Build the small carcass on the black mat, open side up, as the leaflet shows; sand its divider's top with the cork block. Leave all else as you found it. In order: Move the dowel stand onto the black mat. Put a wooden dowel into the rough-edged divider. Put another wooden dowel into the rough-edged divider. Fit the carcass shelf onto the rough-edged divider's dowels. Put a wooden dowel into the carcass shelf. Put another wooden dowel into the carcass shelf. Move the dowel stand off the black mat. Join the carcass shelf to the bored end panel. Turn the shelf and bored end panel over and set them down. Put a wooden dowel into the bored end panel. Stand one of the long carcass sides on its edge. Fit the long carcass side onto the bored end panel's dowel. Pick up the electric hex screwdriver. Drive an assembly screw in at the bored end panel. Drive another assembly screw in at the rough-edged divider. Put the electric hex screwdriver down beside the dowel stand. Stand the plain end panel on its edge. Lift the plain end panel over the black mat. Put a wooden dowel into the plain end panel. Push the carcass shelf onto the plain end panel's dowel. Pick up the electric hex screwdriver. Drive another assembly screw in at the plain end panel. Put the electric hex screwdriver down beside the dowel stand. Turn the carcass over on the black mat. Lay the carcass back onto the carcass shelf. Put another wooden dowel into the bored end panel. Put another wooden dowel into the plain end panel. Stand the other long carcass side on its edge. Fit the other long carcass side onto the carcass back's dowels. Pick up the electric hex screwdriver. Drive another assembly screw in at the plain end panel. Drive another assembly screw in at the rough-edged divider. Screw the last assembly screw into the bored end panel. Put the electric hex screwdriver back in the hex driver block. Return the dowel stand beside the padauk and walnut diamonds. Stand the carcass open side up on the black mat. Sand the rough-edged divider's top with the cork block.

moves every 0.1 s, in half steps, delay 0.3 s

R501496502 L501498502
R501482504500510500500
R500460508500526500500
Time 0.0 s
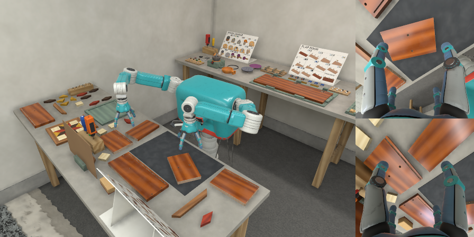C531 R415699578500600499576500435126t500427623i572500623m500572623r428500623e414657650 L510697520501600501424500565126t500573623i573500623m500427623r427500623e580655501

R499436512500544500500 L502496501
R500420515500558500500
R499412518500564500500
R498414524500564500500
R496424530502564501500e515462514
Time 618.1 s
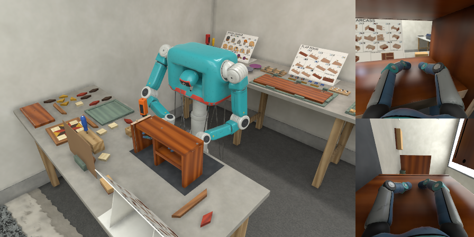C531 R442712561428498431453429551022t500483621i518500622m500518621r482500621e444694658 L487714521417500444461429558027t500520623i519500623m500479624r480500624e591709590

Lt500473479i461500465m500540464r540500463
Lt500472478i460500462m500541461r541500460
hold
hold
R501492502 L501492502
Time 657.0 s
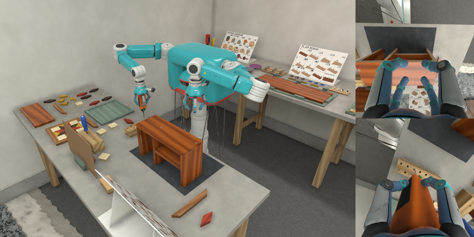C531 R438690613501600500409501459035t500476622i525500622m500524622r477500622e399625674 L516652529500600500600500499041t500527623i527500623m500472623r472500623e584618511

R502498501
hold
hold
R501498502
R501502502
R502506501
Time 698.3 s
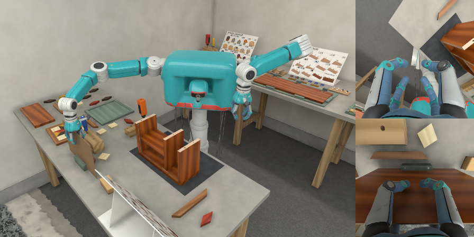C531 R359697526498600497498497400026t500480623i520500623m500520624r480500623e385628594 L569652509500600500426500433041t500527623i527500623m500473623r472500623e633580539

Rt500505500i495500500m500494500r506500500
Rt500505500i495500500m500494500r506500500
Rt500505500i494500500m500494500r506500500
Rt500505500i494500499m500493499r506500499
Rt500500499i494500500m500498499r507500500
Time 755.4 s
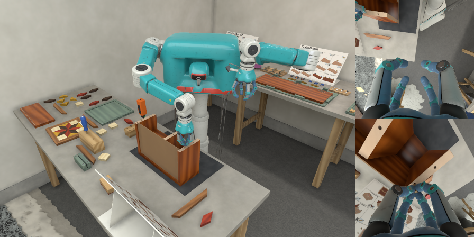C531 R504676489500600500570500428000t500493622i510500623m500507622r495500622e454613541 L569626509500600500490500600039t500526623i527500623m500474623r473500623e638590526

R505508505t502521484m505468471
Rt502521484m505468471
Rt502522484m505468471
Rt502522484m505468471
Rt502521483m505468471
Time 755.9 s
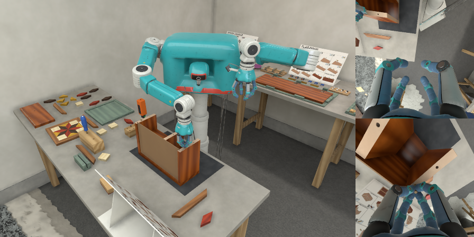C531 R504677489500600500569500428000t500493622i510500622m500506622r495500622e454614541 L569626509500600500490500600039t500526623i527500623m500474623r473500623e638590526

Rt502522483m505468471
Rt502522483m505468471
R503510505t502522484m505468472r523500483
R505512505t502522483i464500466m505468471
Rt502522483m505468471
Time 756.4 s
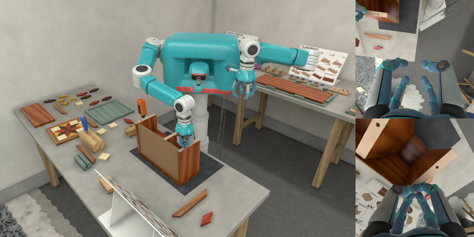C531 R504677489500600500569500428000t500493622i510500622m500506622r495500622e454614541 L569626509500600500490500600039t500526623i527500623m500474623r473500623e638590526

R503506505t502522483m505468471
R503502505t502522484m505469472
R505500505t501512493i478500486m502482488r512500493
Rt500499500i499500500m500499500r501500500
Rt500499500i501500500m500501500r499500500
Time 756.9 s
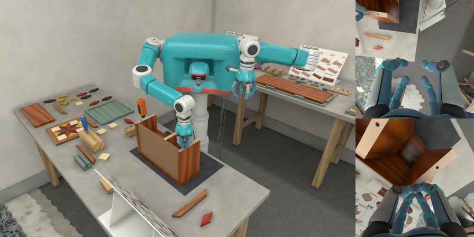C531 R504678489500600500570500428000t500493622i510500622m500506622r495500622e454614541 L569626509500600500490500600039t500526623i527500623m500474623r473500623e638590526

Rt500498500i502500500m500502500r498500500
R503500505t500498499i502500499m500503499r497500499
Rm500502499
Rt500499499i501500500
Ri499500500
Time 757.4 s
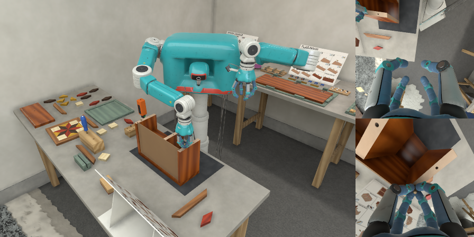C531 R504678489500600500570500428006t500489622i512500622m500509622r492500623e454614541 L569626509500600500490500600039t500526623i527500623m500474623r473500623e638590526

R501492502
R499482502t500501500
R500474500r501500500
R502474499m500501500r500500499
R504480499t500502501i498500501m500498501r503500501
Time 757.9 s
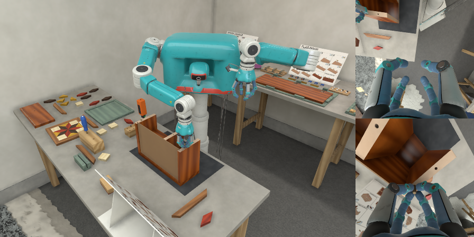C531 R504676489500600500570500428008t500489621i512500622m500510622r490500622e454613541 L569626509500600500490500600039t500526623i527500623m500474623r473500623e638590526

R505490497
Rt500502501i497500501
R502500501t500503500i496500500m500496500r504500500
R502502501t500504501i495500500m500495500r505500500
R501506502t500504500i495500500m500495500
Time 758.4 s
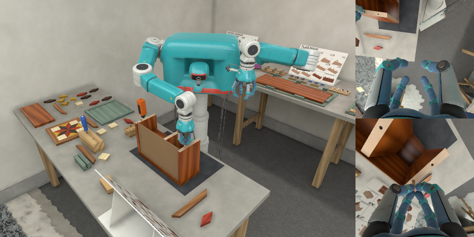C531 R505673488500600500570500428005t500491623i511500623m500509623r492500623e455611540 L569626509500600500490500600039t500526623i527500623m500474623r473500623e638590526

R499512504t500505500i494500500m500494500
R499522504t500505497i493500496m500492496r509500495
R499532504t500513492i481500487m500480487r521500486
R499536504t500521485i469500475m500469474r533500474
R501538502500500500500t500525481i464500467m500464466r538500465
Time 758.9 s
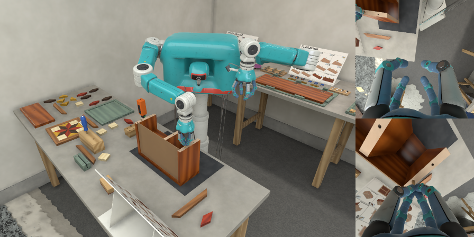C531 R505674488500600500570500428000t500494624i508500625m500507625r493500625e455612540 L569625510500600500490500600039t500526623i527500623m500474623r473500623e638590526

R501540502t500523482i465500468r537500465
R502538501m500465468r536500466
Rt500519487i470500475m500470474r535500474
Rt500515491i474500481m500474480r530500480
Rt500511494i480500487m500479486r524500486
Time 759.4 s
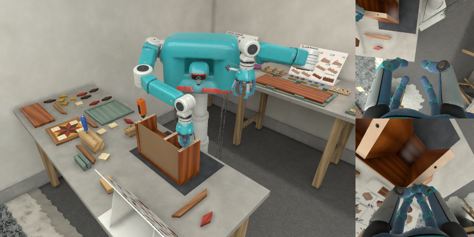C531 R504677489500600499570500428000t500497621i506500623m500505623r494500624e455614541 L569625510500600500490500600039t500526623i527500623m500474623r473500623e638590526

Rt500507498i486500492m500485492r518500491
Rt500505499i490500495m500490495r514500494
Rm500489494r514500493
R501536502
R501542502
R501544502
hold
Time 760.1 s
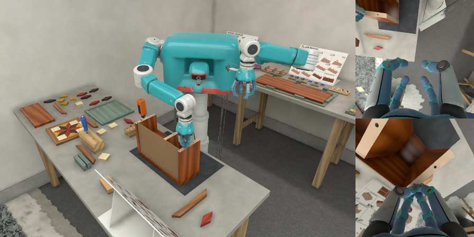C531 R504677489500600499570500428000t500496622i508500624m500507624r494500626e455614541 L569625510500600500490500600039t500526623i527500623m500474623r473500623e638590526

hold
hold
R496494507t500502499i491500494m500491494r512500493e486490498
R486454515500500500500t500494501i500500497m500500497r501500496
R457436536t500487501i510500499m500511499r489500497
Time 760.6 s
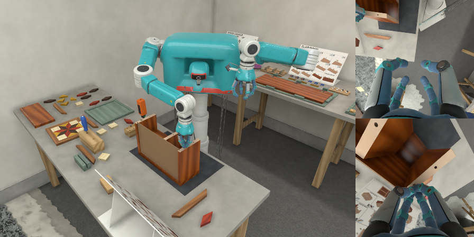C531 R504677489500600499570500428000t500497621i508500624m500507624r494500626e455614541 L569625510500600500490500600039t500526623i527500623m500474623r473500623e638590526

R428448564t500484500i514500499m500515499r485500497
R416462575
R415468571t500494500
R418468568502500501500e402474545
R418468570
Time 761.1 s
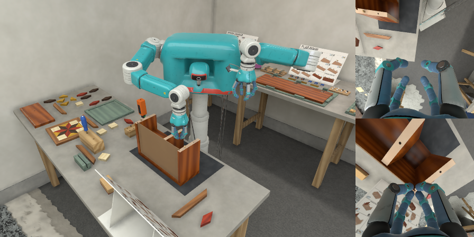C531 R493667499500600499570499428021t500482623i516500623m500516623r484500623e433607544 L569626510500600500491500600039t500526623i527500623m500474623r473500623e638590526

R417466573
R416466575
R417468571
R420470568
R433474559
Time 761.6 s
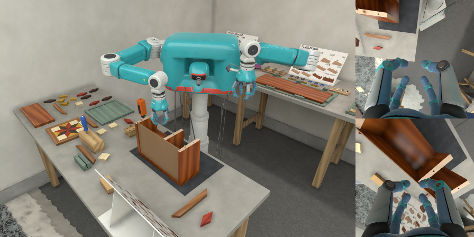C531 R470659518500600499570499428030t500478623i522500623m500522623r478500623e407601560 L569626509500600500490500600039t500526623i527500623m500474623r473500623e638590526

R449478547502500501500
R471486525
hold
hold
R502498501
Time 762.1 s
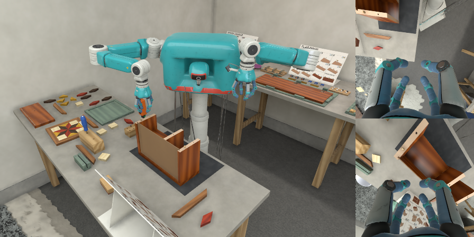C531 R452652533500600499570500428030t500478623i522500623m500522623r478500623e393596577 L569626510500600500490500600039t500526623i527500623m500474623r473500623e638590526

hold
B500500506
B500500516
B500500530
L503498503 B500501541
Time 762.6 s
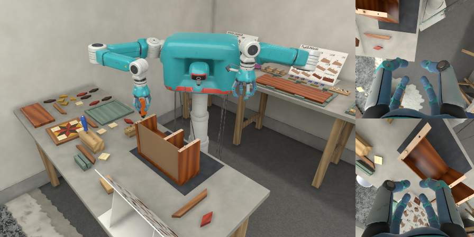C531 R451652533499600500570500428030t500478623i522500623m500522623r478500623e394596576 L569626509500600500490500600039t500526623i527500623m500474623r473500623e638590526

R502498501 L503498503 B500502550
L502498501 B500504558
B500505566
R502498501 L501498502 B500507571
B500509573
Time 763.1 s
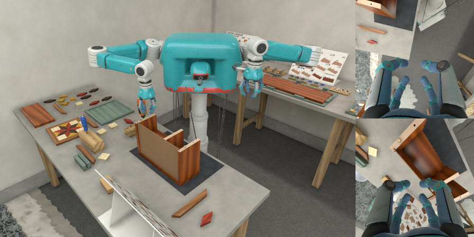C531 R462652523499600499579500439030t500478623i522500623m500522623r478500623e400596555 L582626516500600500477500597039t500526623i527500623m500474623r473500623e649590545

B500512573
B500515572
B500517568
B500520563
B499522555
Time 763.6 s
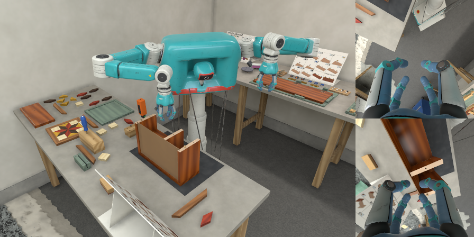C531 R487652507500600499593500463030t500478623i522500623m500522623r478500623e419596519 L604626534500600500451500587039t500526623i527500623m500474623r473500623e661590581

B499525547
B498526541
B498528530
B497530522
R497496503 L498496501 B497531512
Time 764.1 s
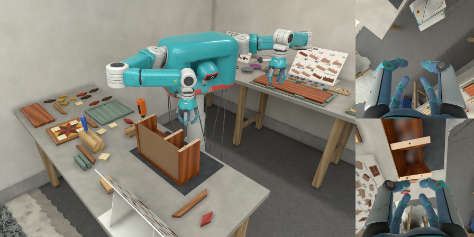C531 R511652498500600499599500486030t500478623i522500623m500522623r478500623e440596496 L619626552500600500432500573039t500526623i527500623m500474623r473500623e663590608

B495531506
B490532503
B484531507
R496496507 B478529521
B472528523
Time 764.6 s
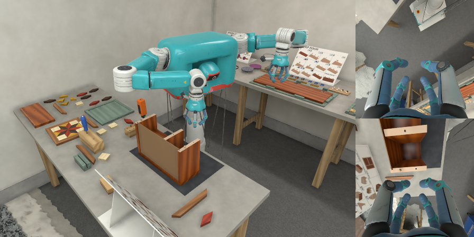C531 R514652497500600499599500488030t500478623i522500623m500522623r478500623e440596496 L620626553499600500430500571039t500526623i527500623m500474623r473500623e663590609

B467528524
B461527524
B456526524
B452525525
B447524525
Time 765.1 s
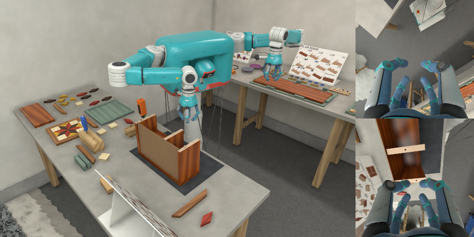C531 R507652509500600499599500487030t500478623i522500623m500522623r478500623e433596509 L614626564499600500431500572039t500526623i527500623m500474623r473500623e656590621

B442523525
B438522526
B435521526
B431519527
B428518527
